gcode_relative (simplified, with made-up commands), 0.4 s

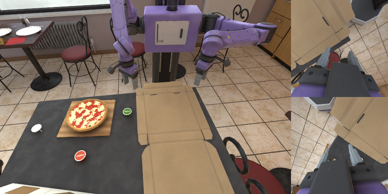R 460 -231 931, 1 4 -100, 63 78 4, 58. L 441 132 943, 2 -4 -100, -78 62 -4, 58. Base. Camera 1059 -121 1455, -69 -4 -72, -3 100 -3

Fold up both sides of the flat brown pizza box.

T1 G91 G1 X16.1 Y29.0 Z-27.3 A1.1 B-1.5 C32.3 S58.0
T2 G91 G1 X8.7 Y-17.4 Z-34.9 A-1.0 B-1.9 C-32.2 S58.0
